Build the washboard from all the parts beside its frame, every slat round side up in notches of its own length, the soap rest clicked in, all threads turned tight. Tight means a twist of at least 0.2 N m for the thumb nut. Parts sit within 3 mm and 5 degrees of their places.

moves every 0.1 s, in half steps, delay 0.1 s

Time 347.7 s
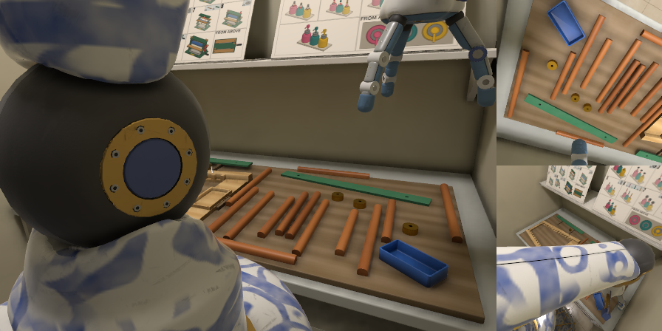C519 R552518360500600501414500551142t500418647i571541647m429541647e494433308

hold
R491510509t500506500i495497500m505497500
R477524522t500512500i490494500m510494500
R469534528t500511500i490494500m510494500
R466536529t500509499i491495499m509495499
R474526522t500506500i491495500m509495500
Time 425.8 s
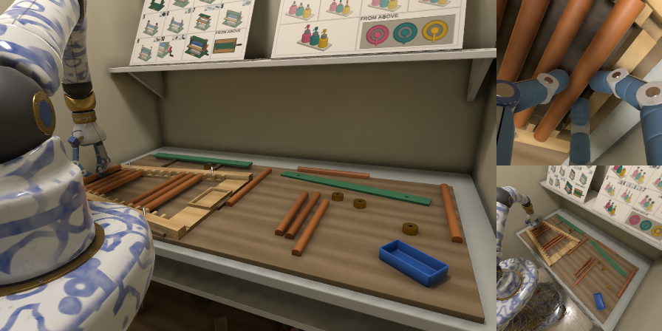C519 R382579470499600500409499542021t500481647i515510646m485510646e415475408

R500510500t500501500i500499500m501499500
Rt500499500i501500500m499500500
Rt500498500i501501500m498501500
Rt500497500i502501500m498501500
Rt500496500i503501500m497501500
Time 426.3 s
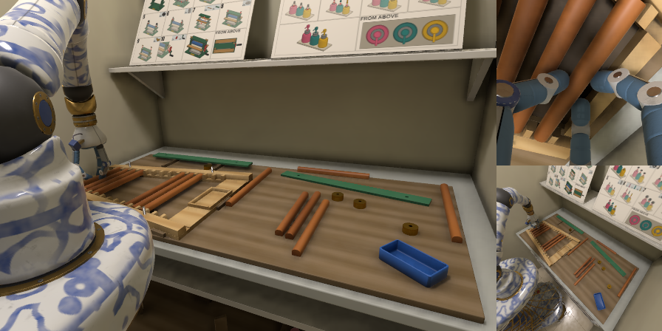C519 R381580470499600500409499542022t500481646i516511646m484511646e415476408

Rt500495501
R500500500
Rt500494502i502501500m498501500
Rt500493502
R501498498m498502500
R503494499t500492502
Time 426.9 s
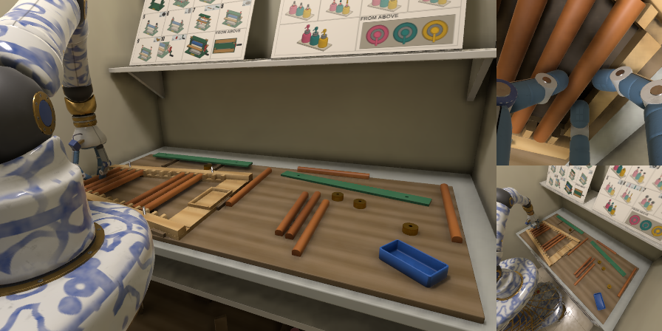C519 R381580470499600500409499542025t500481646i518511646m482511646e415476408

R503490499i502502501
R503492499t500492502i500501500
Rt500493502i499500500m501499500
Rt500494502
Ri499499500
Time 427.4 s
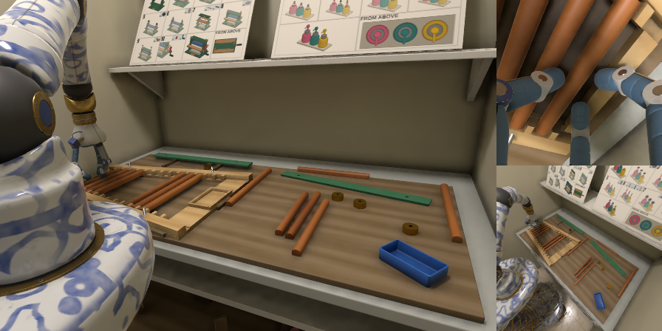C519 R381578470499600500409499542029t500477646i519512646m481512646e415475408

R505496498
R521474495t500495502
R544452490t500494502i501500500
R583450482t500499500m499500500
R615464474t500503499
R629478472t500504498i501500500
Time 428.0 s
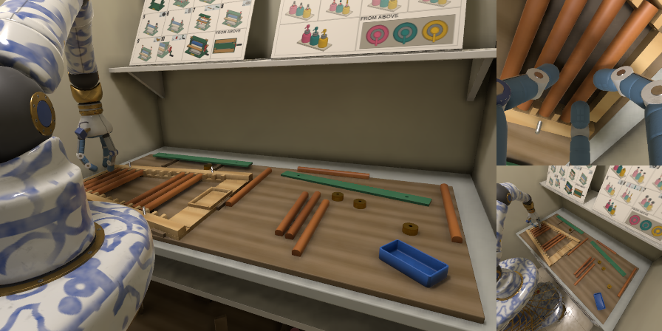C519 R394570467499600501409499542032t500472648i519512646m481512646e425465402

R630486471t500504499m499500501
R631492469
R633496470
R633500470
R633502470
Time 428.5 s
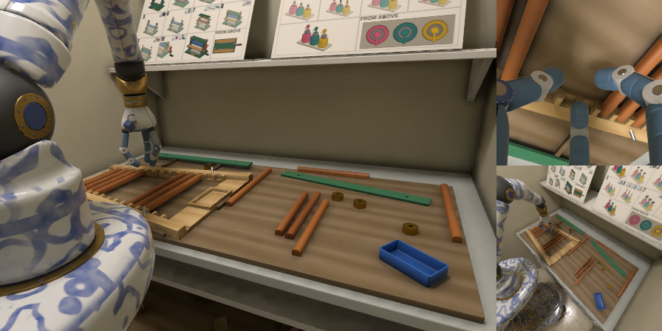C519 R429568460499600501409499542030t500477647i520512646m480512647e443457394

R631504469
R633506470
R633510470
R632514472
R632518472
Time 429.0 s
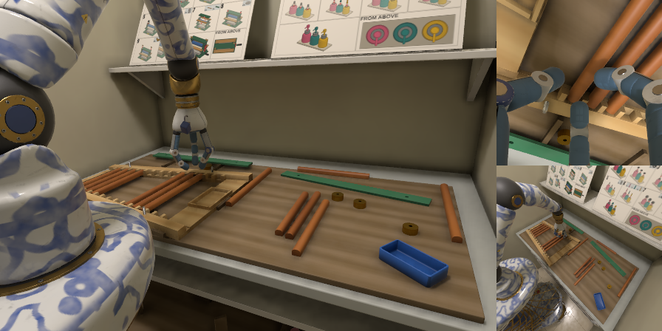C519 R461569453499600501409499542030t500477647i520512646m480512647e457456389

R627526471
R609534475501502498500
R584538480
R548526487
hold
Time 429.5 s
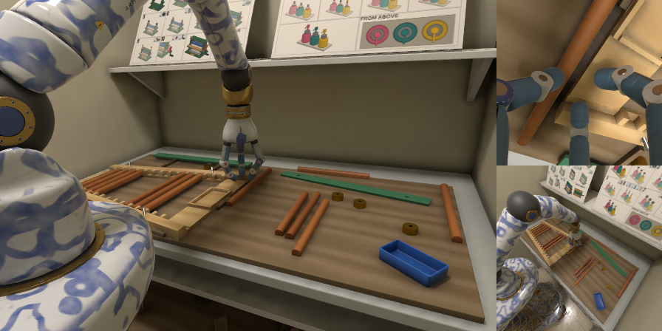C519 R491577446499600501410499543030t500477647i520512646m480512647e472463386

hold
R497498501500500500500
hold
R500502500
R500508500
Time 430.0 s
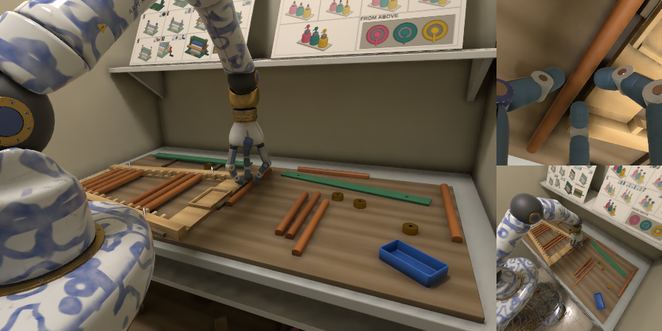C519 R493578446500600501410499543030t500477647i520512646m480512647e473464386

R500514500
R509512496
R522504489
R528500486
R525500488
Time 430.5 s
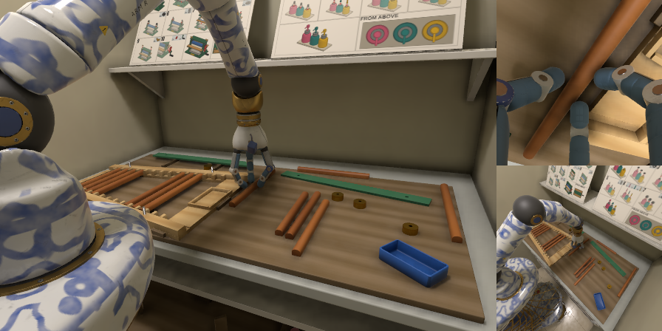C519 R497580444500600501410499543030t500477647i520512646m480512647e475465386

R506504497
R491510504
R488514505
R495516502
R500510500
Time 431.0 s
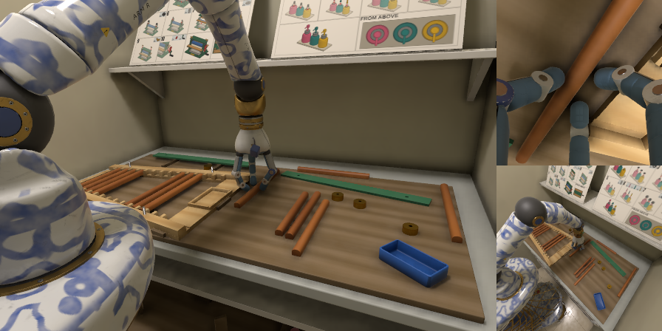C519 R497582444500600501410499543030t500477647i520512646m480512647e475466387

hold
Rt500505500i497497500m504497500
hold
Rt500505500i497498500m504497500
Ri496498500m504497500
Rt500500499i496498500m500499500
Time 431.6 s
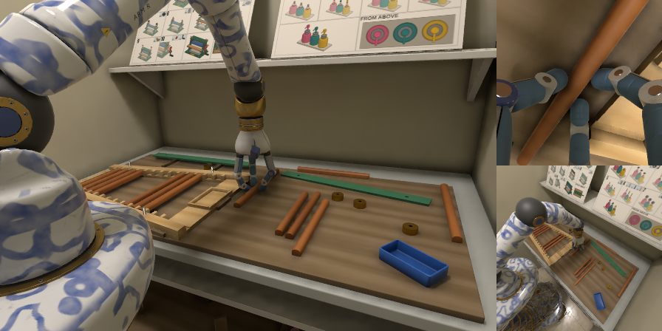C519 R497583444500600501410500543024t500480647i518510646m483510647e476467387

Rt500503498i498498498m503498498
Ri500499498
Rt500505499i500499499m503498499
hold
hold
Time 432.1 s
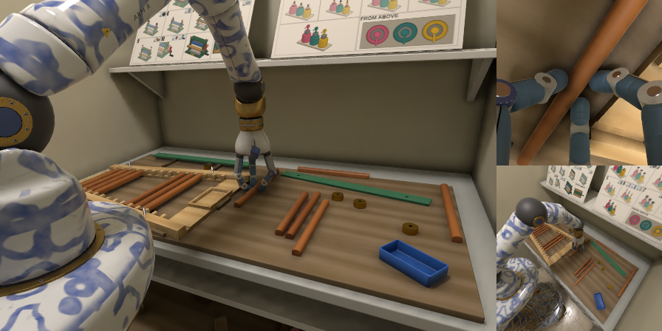C519 R497583444500600501410500543021t500480646i516510645m485509646e476467387

Ri498498500m502498499
R497490501
R497464501
R486432497
R464406492
R435406485
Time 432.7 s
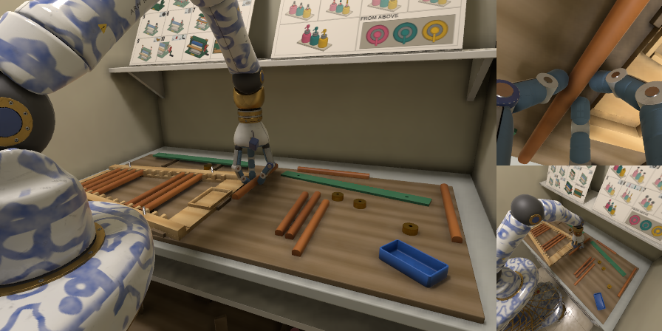C519 R495573444500600501410500543020t500481647i515510646m486510646e471459382

R406428480
R385458476
R376486473t500501500m501499500
R376514473t500500501i500500501m499500501
R382542474t500501500i498499499m501499500
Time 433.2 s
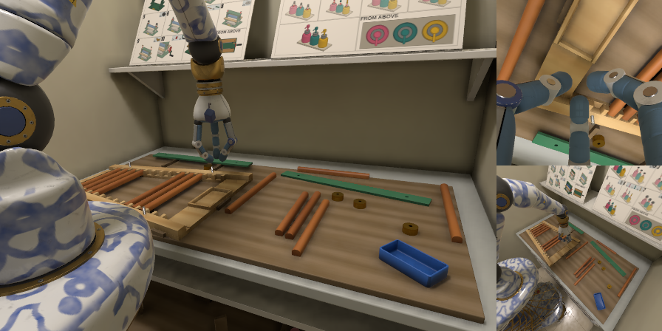C519 R471560439500600501410500543015t500484646i514508646m487508645e458447376

R404562480
R437574486i499500500m501500500
R465562492t500502500i498499500m501499500
R489532496t500501500i499499500
R498506499t500501500
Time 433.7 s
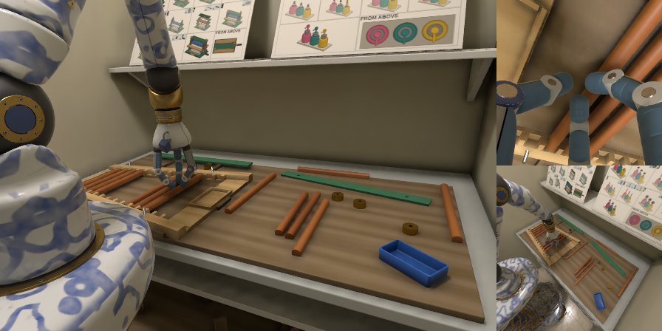C519 R449576434500600500410500543012t500486646i512507646m488507646e451450384

Rt500498501i502501501m499501501
hold
hold
hold
R539490503500526500500
R582484508500554500500t500498500i502501500m497502500
